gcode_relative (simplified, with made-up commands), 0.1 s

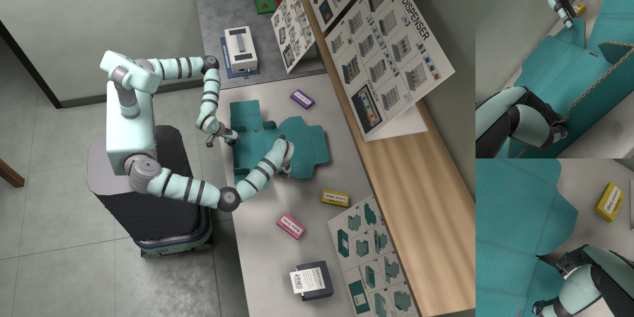R 576 -156 64, -48 32 -82, 68 -46 -58, 44, tips 13 11 105, 17 67 106, 3 68 105. L 410 11 52, 0 0 -100, -100 3 0, 0, tips 13 -32 104, 18 -41 105, 4 -43 105. Base. Camera 359 -894 1526, 4 49 -87, 99 -15 -4

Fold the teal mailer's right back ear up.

T1 G91 G1 X0.5 Y8.4 Z2.1 A0.0 B0.0 C0.0 S42.8
T2 G91 G1 X0.0 Y0.0 Z0.0 A0.0 B0.0 C0.0 S0.1
